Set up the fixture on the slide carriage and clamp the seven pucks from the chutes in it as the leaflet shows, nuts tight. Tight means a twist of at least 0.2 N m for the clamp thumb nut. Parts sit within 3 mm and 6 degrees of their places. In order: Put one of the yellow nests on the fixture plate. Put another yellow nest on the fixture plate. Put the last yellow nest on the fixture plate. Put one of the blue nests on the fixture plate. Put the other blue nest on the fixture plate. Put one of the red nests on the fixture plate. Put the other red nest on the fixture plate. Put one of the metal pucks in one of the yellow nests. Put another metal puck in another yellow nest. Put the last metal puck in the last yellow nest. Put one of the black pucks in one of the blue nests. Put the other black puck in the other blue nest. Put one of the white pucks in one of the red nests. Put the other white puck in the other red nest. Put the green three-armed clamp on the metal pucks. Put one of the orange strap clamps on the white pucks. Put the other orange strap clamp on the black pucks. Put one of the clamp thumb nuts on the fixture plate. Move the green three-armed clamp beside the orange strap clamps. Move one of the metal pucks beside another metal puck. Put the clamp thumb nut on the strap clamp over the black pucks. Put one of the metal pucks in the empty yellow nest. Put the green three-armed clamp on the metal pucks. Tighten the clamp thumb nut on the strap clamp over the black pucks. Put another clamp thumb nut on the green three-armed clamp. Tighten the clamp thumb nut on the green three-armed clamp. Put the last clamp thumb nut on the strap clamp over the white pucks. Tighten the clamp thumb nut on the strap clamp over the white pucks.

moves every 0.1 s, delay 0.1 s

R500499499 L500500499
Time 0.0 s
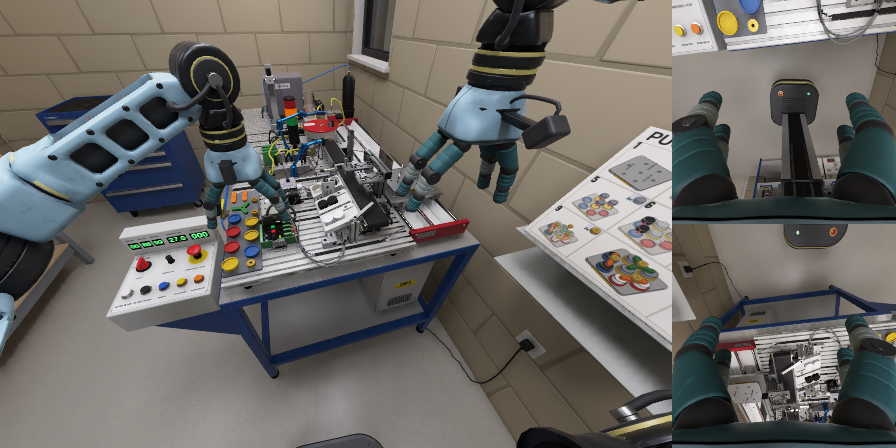C542 R541546319500600500401500484112t519434631i519566631m481566631r481434631e591496260 L459568333500600500599500516112t519566631i519434631m481434631r481566631e409542284 E491542

E490499
E465498
R500500498 E432497
L500499498 E402495
E386494
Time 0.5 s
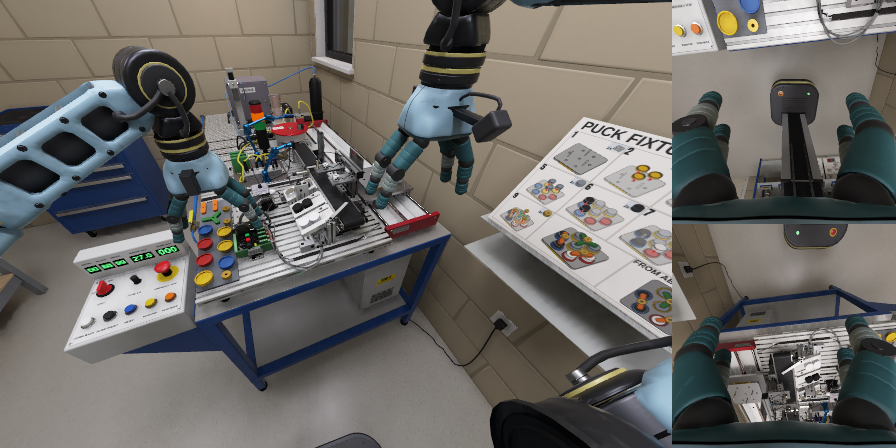C541 R520546326500600500408500462112t519434631i519566631m481566631r481434631e581497280 L436568321500600500592500539112t519566631i519434631m481434631r481566631e399543261 E477541

E388494
E409495
E443497
hold
hold
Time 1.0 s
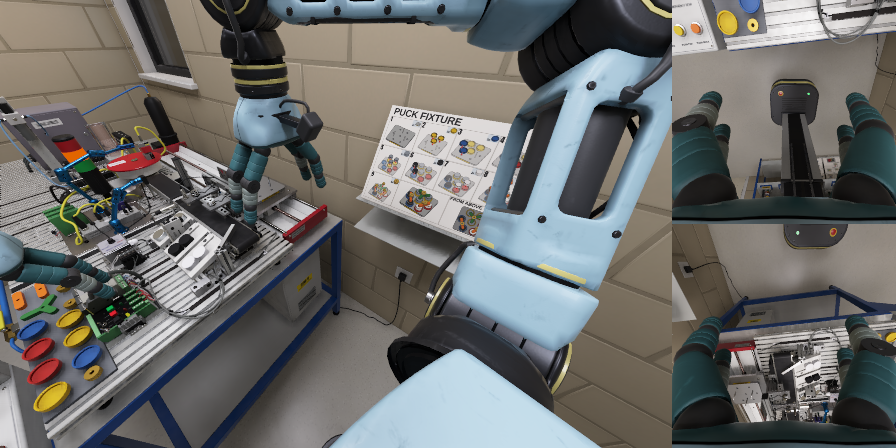C540 R477547324500600500433500426112t519434631i519566631m481566631r481434631e552497310 L403569284500600500567500575112t519566631i519434631m481434631r481566631e395543214 E452540

hold
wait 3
E501501
E505510
E511522
E513526
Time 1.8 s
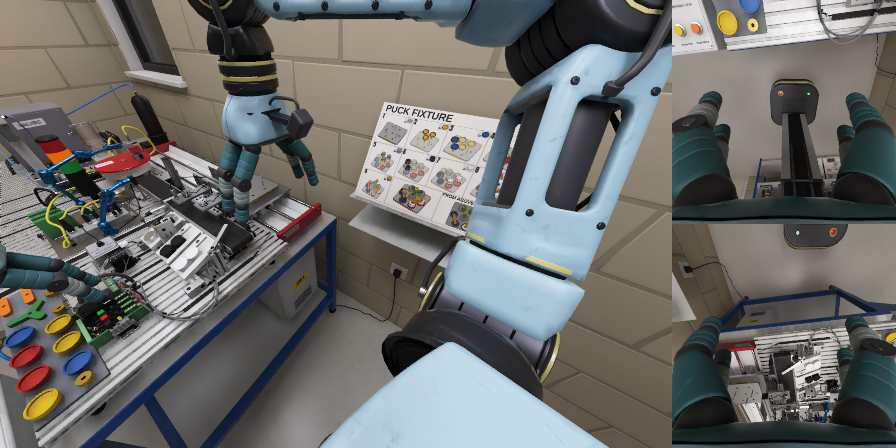C542 R477546325500600500433500426112t519434631i519566631m481566631r481434631e552496310 L404568285500600500567500574112t519566631i519434631m481434631r481566631e395542215 E452542

hold
hold
hold
hold
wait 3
Rt500509500i500491500m500491500r500509500 L497499488e496497490
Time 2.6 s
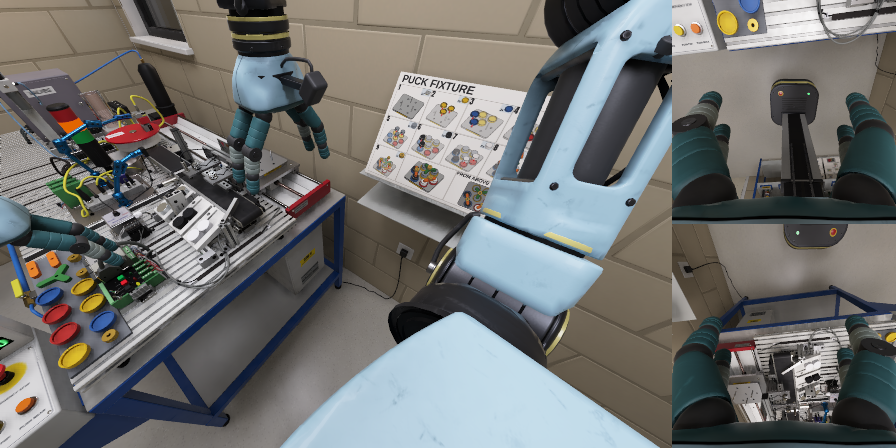C546 R480545326500600500430500428112t519434631i519566631m481566631r481434631e555495309 L406567289500600500570500572112t519566631i519434631m481434631r481566631e395541219 E454546

Rt500512500i500488500m500488500r500512500 L493499476e491494475
Rt500511500i500489500m500489500r500511500 L488499459e487489456
Rt500511499i500490499m500490499r500510499 L484500445e488483443
Rt500511500i500489500m500489500r500511500 L482500435e491482431
R500499498t500511500i500489500m500489500r500511500 L481500431e496486427
